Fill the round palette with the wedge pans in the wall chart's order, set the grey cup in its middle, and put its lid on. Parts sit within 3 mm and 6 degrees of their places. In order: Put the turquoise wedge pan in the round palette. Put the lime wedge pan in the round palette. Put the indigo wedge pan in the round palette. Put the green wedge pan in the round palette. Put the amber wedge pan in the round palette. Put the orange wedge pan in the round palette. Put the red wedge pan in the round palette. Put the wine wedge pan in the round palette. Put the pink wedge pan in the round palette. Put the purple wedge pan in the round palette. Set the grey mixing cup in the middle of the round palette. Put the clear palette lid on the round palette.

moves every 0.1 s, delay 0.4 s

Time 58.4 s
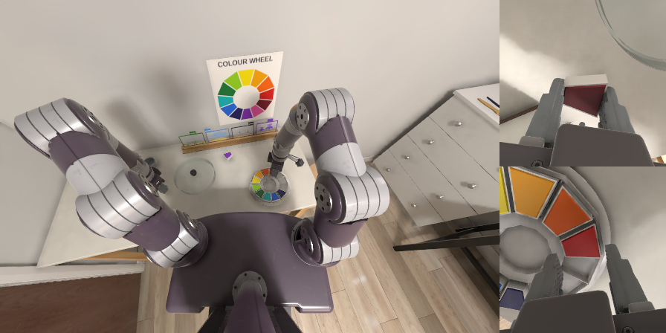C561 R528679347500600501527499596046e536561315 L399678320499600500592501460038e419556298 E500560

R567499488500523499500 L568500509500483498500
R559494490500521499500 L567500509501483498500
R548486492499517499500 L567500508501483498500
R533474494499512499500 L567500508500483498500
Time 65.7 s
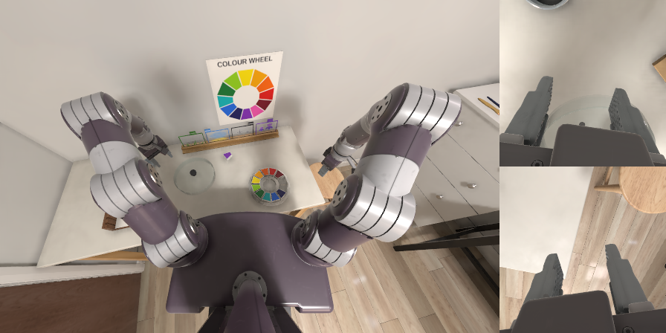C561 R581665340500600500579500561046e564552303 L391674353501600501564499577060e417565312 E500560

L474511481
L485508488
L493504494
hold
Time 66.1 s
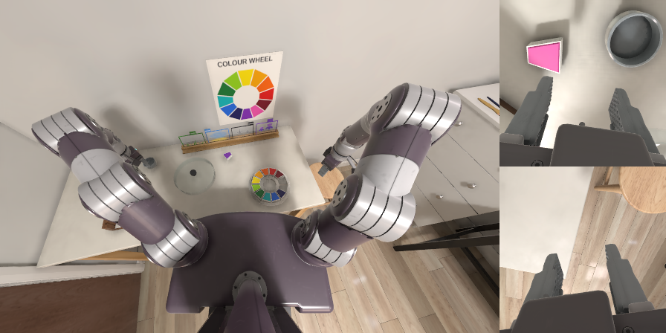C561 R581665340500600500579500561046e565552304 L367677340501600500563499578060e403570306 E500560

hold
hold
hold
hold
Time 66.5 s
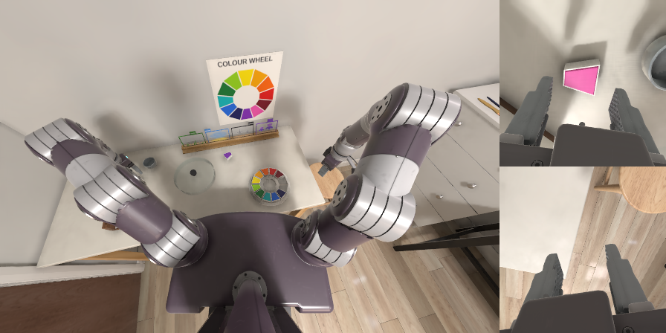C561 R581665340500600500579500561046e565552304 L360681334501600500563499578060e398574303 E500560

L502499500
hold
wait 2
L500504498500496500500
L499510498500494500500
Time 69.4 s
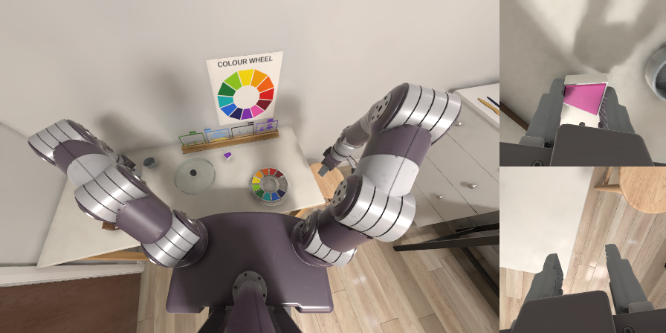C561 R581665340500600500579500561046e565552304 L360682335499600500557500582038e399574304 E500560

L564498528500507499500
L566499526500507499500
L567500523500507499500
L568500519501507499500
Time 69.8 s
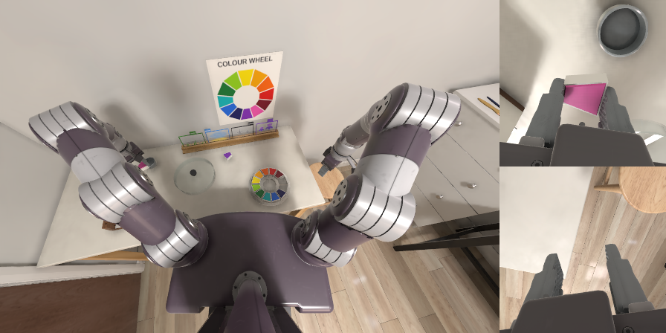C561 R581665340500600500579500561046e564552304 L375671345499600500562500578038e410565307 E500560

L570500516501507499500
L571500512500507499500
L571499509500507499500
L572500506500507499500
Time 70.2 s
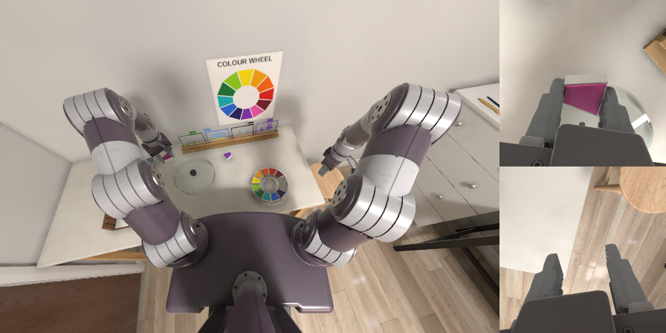C561 R581665340500600500579500561046e564552303 L402671356499600499570501572038e424562314 E500560

L572500502500507499500
L572500498500508499500
L572499495500507498500
L571499491500507498500
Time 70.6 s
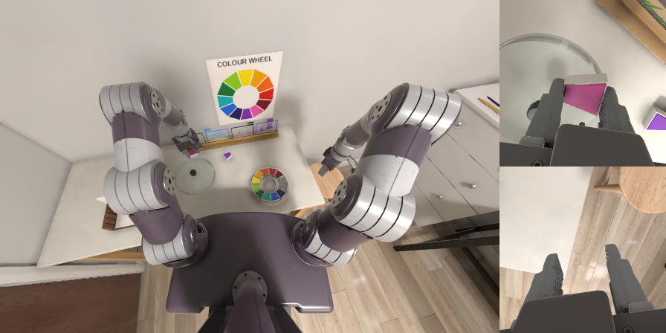C561 R581665340500600500579500561046e564552303 L431671362499600500577501564038e440560317 E500560

L570500488500507499500
L569500485500507499500
L568500481500507499500
L567500478500507498500
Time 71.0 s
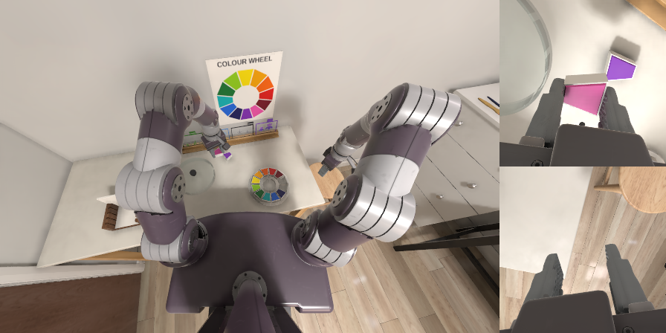C561 R581665340500600500579500561046e564552303 L461671363499600500583501556038e457560317 E500560

L565500475500507498500
L563502471500507499500
L560507468500507499500
L558511467500507499500
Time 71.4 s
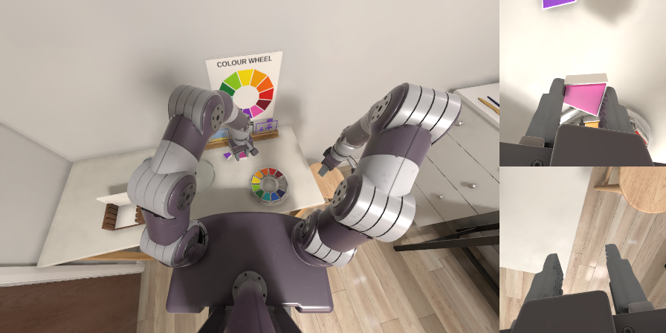C561 R581665340500600500579500561046e564552303 L490671357498600500588501547038e473561314 E500560

L549515470499506499500
L538516474499505499500
L525514481500504498500
L515510487
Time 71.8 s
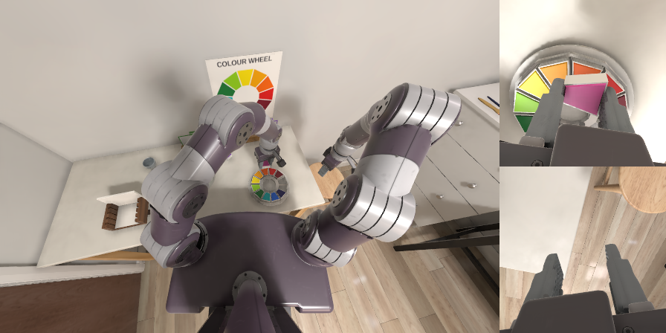C561 R581665340500600500579500561046e564552303 L517672346499600501593501538038e487564309 E500560

L507505494500501499500
hold
L499500499
hold
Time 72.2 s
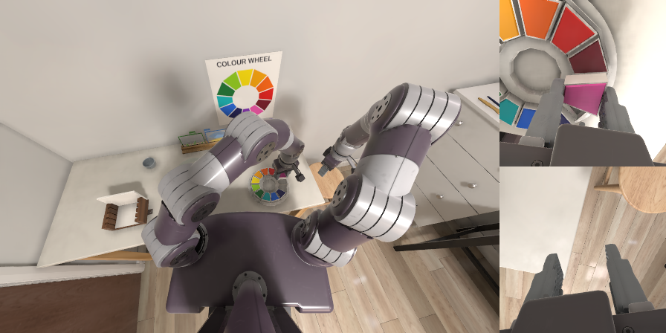C561 R580665340500600500579500561046e563552304 L534678336499600500595501531038e498570304 E500560

hold
hold
hold
L498499499
hold
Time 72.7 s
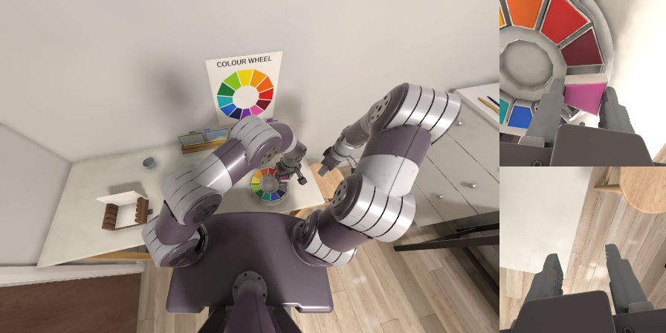C561 R580665340499600500579500561046e563552304 L536680335500600500595500530038e499571304 E500560

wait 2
L499502499
L499506498
L500509498
L500509499
L499509500
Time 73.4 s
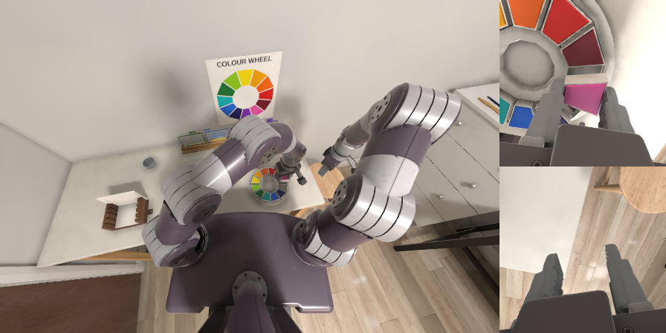C561 R580665340500600500579500561046e563552304 L536680335500600500595500530038e499571304 E500560

L499509500
L499508499
L499506499500500500510
L499503499500500500508
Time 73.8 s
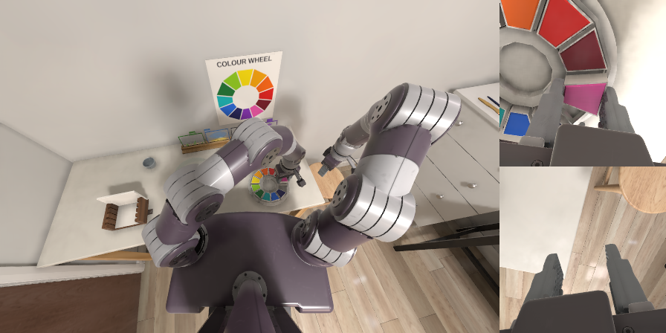C561 R580665340500600500579500561046e563552304 L536684335500600500595500530038e500573305 E500560

hold
hold
hold
hold
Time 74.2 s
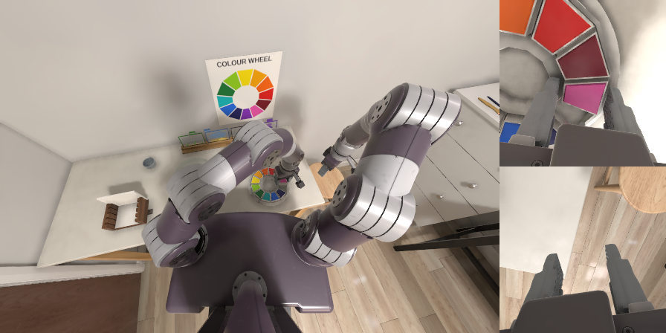C561 R580665340500600500579500561046e563552304 L536688335500600500595500530047e501576306 E500560

R493499501500500500514 L499488499
R484500504 L498476499
R470502508 L492467499500498500500
R457503512 L483464500500495500500
R447504515501501500500 L468467500500490500500
R442505517 L453473501500486500500
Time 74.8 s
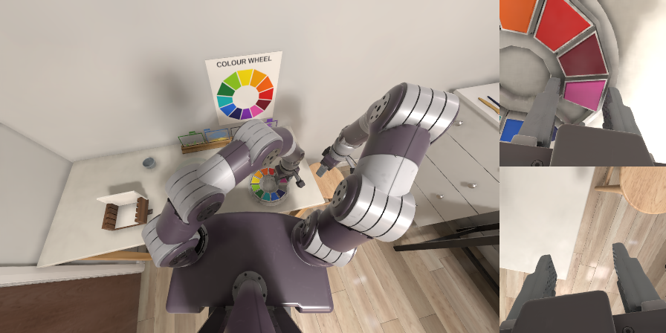C561 R578665341499600500579501561060e563552304 L535685335500600500595500530046e501575305 E500560

R439505518 L442484501500483500500
R439506518 L437493501500481501500
R439506518 L434498501499480501500
R439506518 L433499502499479501500
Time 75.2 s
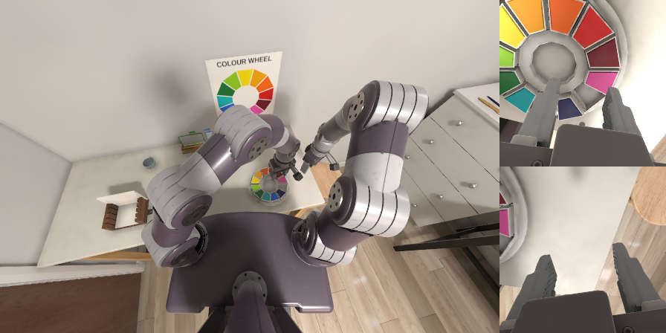C561 R560667346500600500580500560060e554552307 L526671335500600501592499539046e493563302 E500560

R439505518 L433500502500479501500
R439506518e482508506 L432500501500480501500e467490505
R439506518500501501500e467519511 L433500501500480501500
R439506519e466521512 L433500501500480501500
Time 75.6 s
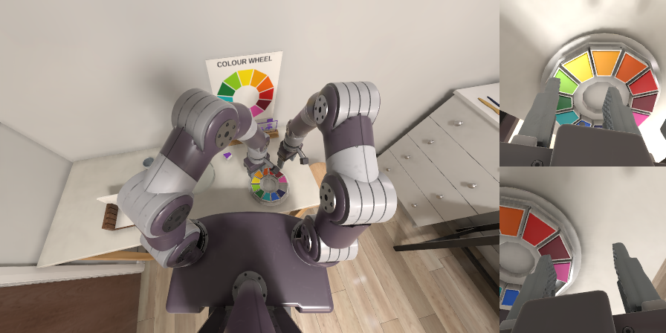C561 R535670354501600500580499560060e541556313 L500668335501600500578499563046e479554301 E500560

R438506519e466523511 L433500501500480502500
R439506519501500501500e467526510 L433500501500479502500
R440507518e468528509 L433500501500479501500
R441508518e468532509 L433500501500480501500
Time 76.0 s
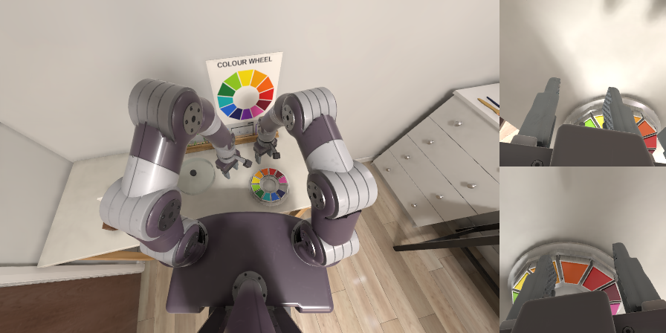C561 R509673361501600500580500560060e527563317 L473668336501600500556499583046e464550302 E500560

R448508516 L434499501500480502500
R458508513 L435498501500480502500
R471507509 L443495501500482502500
R483505505 L454493501500486502500
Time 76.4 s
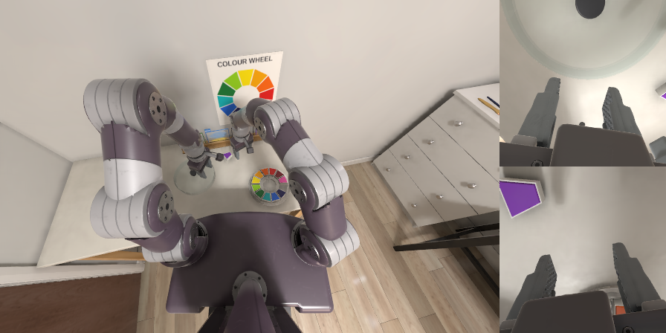C561 R484675368501600500580499559060e513573321 L445668336502600500529499596046e449549302 E500560

R493502502 L469492500500490502500
L481493500500494501500
L491495499
L497498499500499501500
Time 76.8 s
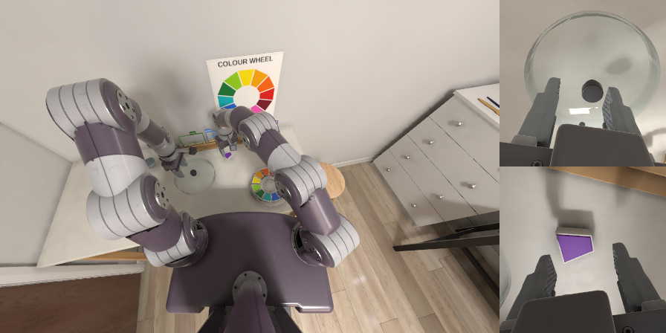C561 R468678373501600500580499559060e504586324 L420667337501600500503500600046e436550302 E500560

hold
hold
hold
hold
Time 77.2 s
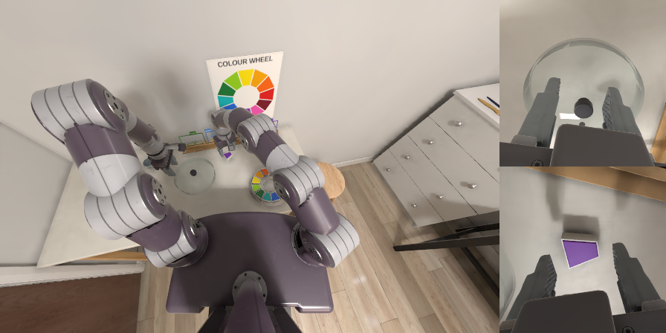C561 R467679373500600500580500560060e502588324 L413665337501600500496500600046e431550301 E500560

L502499499
R502498499 L503499499
hold
R502499500
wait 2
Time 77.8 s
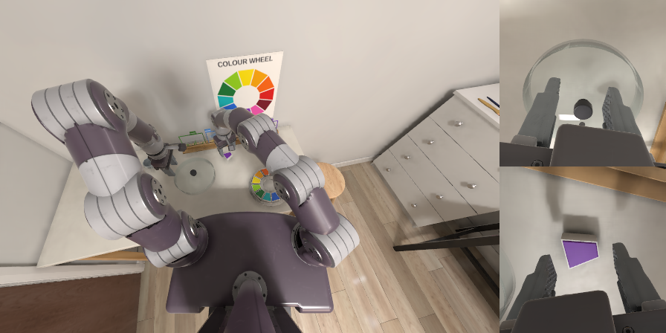C561 R467679373500600500580500560060e502588324 L413665337500600500495500600046e431550301 E500560

R500504498500501500500
R500508497
R500512497
R500513498
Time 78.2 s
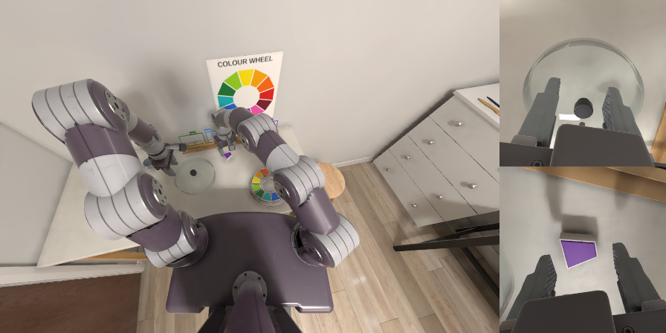C561 R467679374500600500580500560060e503588324 L413665337500600500495500600046e431550301 E500560

R501512498
R501508499
hold
R501500499
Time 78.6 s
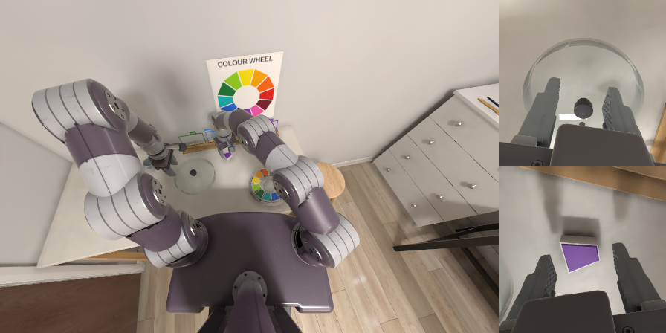C561 R467682373500600500581500559060e502590325 L413665337500600500495500600046e431550301 E500560

R501499499500500500475
hold
hold
R501499499500500501494
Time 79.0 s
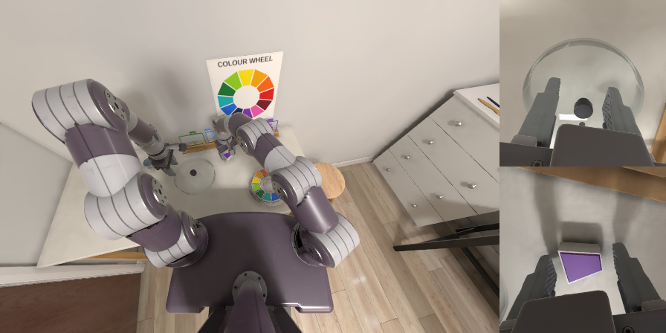C561 R467686373500600500581500559060e502593325 L413665337500600500495500600046e431550300 E500560

hold
hold
hold
hold
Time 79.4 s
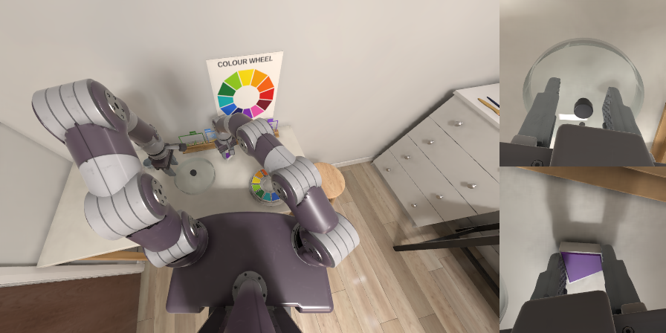C561 R467686373500600500581500559038e502593325 L413665337500600500495500600046e431550301 E500560

hold
R501490499 L495501502500499500536
R501481498 L487503506499498500500
R505475496501496499500 L474507513500496500500
R512475492500489499500 L462510518500494500500
R523479484500479500500 L452513523500493501500
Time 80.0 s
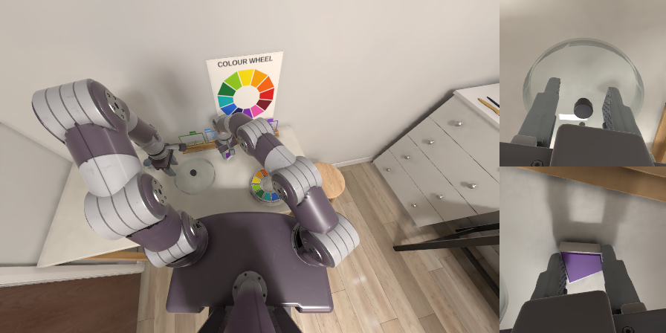C561 R467686373500600500581500559038e502593325 L413665337500600500495500600046e431550301 E500560

R533485477500469500500 L448515525500492501500
R542491471499461499500 L446516526501491501500
R547496468499457499500 L446515526501491501500
R549498466499455499500 L452514523501493501500
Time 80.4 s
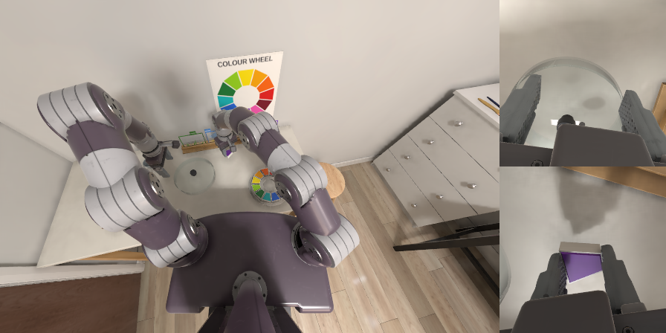C561 R469677371500600501576500565038e504584323 L403668342501600500490501599082e425555305 E500560

R549499466499455499500 L461513518501494501500
R549499467500455499500 L474509513501496502500
R549499467500455499500 L484505508501497502500
R549499466500455499500 L493501503
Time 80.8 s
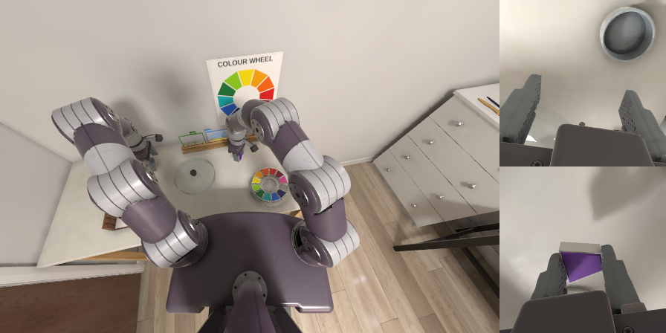C561 R485674361499600501533499594038e513569317 L380675353501600499478501597082e411570313 E500560

R549499466499455499500
R548500466499455499500
R547502468500455499500
R541504472500461499500 L501499500
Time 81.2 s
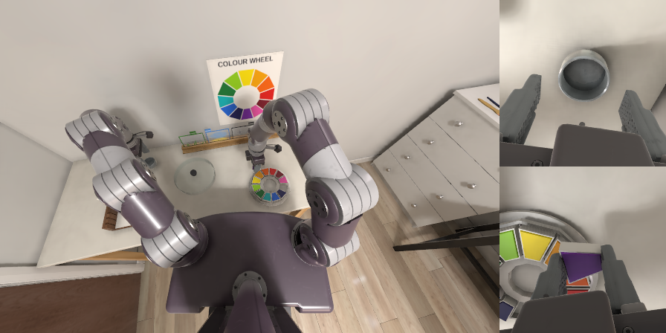C561 R505674348499600501469499595038e524560311 L368680359501600499471501596082e404581316 E500560

R534505476500468499500
R524505483500478499500
R515504489500486499500
R508502495
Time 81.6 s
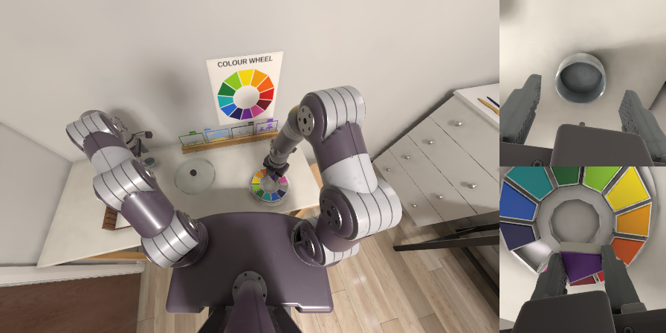C561 R525674335499600501417499556038e534554306 L367680359500600500471500596082e404581316 E500560

R503500498500498500500
hold
hold
R501502499 L501502498
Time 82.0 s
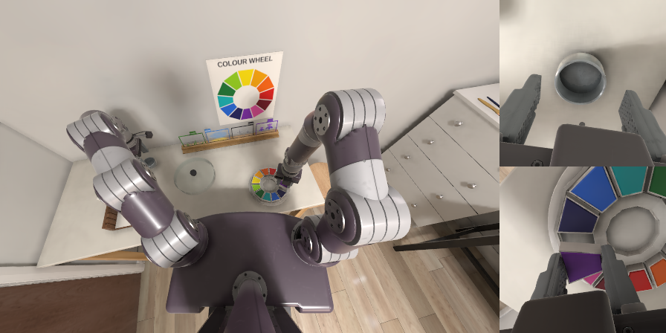C561 R536677328500600500403500525038e540554305 L366680359500600500471500596082e403582316 E500560

R502505499500499500500 L502505498
R502508499 L502509498
R501509499 L502511499
R500509499 L501511499
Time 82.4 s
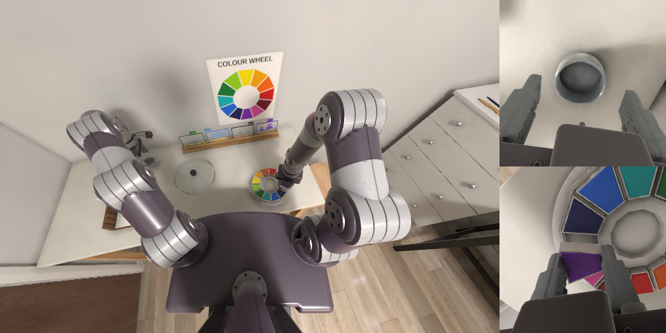C561 R536677328500600500403500523038e540554305 L367680359500600500471500596082e404581316 E500560

R501509499 L501511499
R501507499 L500509499
R501505499 L501506499
R501503499
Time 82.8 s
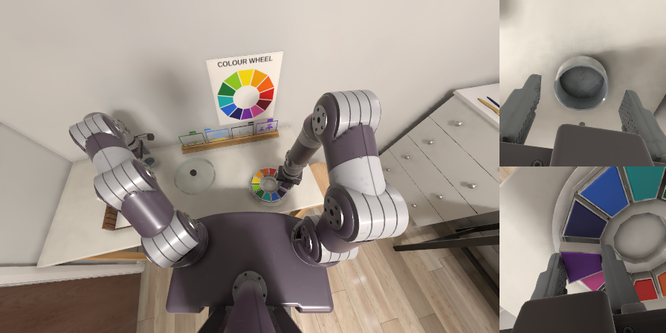C561 R537680328500600500403500522038e540557307 L367684359500600500471500596082e403584317 E500560

R501501499 L501500499
hold
R501501499500500500510 L501499499500500500474
R501501499500500500508
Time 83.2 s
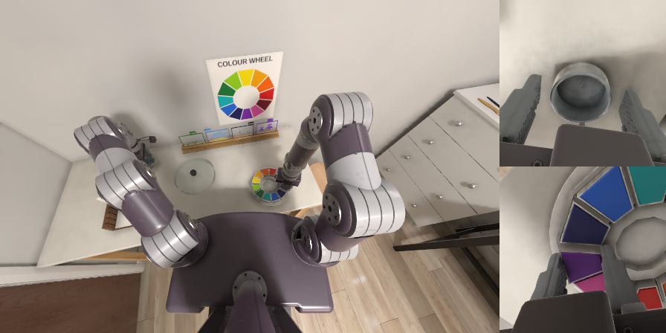C561 R537683328500600500402500522038e540559309 L367689359500600500471500596082e402587318 E500560

hold
L501498499500500500495
hold
L501498499500500500495
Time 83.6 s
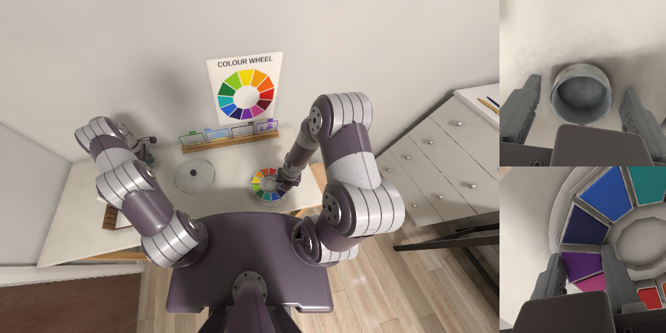C561 R537683328500600500403500522048e540559310 L367689359500600500471500596076e402587318 E500560

hold
hold
hold
hold
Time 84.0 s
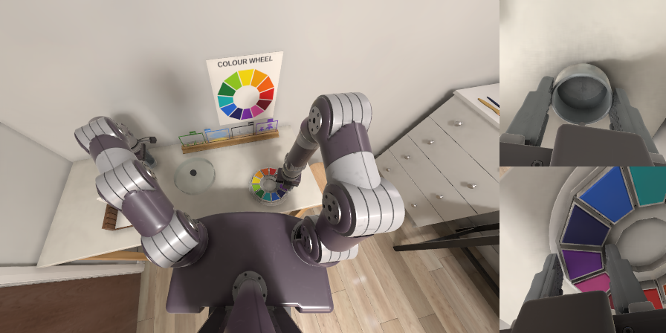C561 R537684328500600500402500522046e540560310 L367689359500600500471500596059e402587318 E500560

R501494499 L500488499
R502488499500501500500 L502477500501500500500
R507485500500502500500 L508468501
R514486502500505500500 L517465502
R526490506500510500500 L532468504
R538495509500514500500 L546475506
R548498512500517500500 L557486507
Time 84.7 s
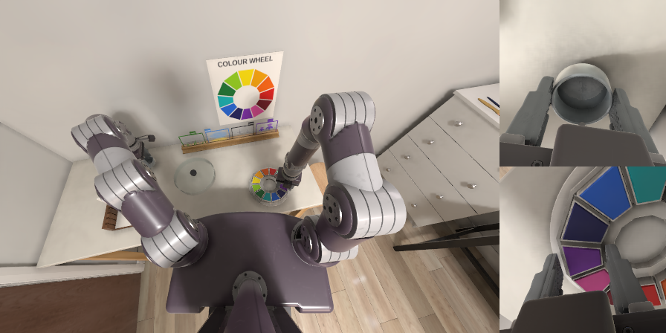C561 R537681327500600500403500523046e540558308 L367685359500600500471500596059e403584316 E500560

R553500513500519500500 L564494506
R554500513500520499500 L567498504
R553499512500520499500 L567499502
R547494510500517499500 L567500499
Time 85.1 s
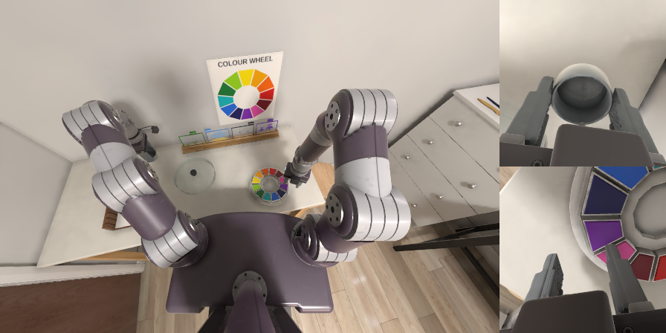C561 R547677331500600500406500535046e547555307 L379672361500600501471499596059e412571316 E500560

R539486509500514499500 L567500497
R527474506500510499500 L567499494
R517466504500506499500 L566499492
R508475501500503499500 L565500490
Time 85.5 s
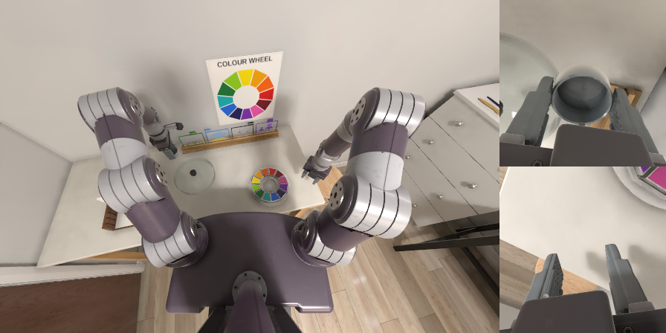C561 R568677336499600500420499560046e560557308 L406671363499600500471499596059e426564317 E500560

R502490500 L565500487
L565500486
L564500484
L562500482
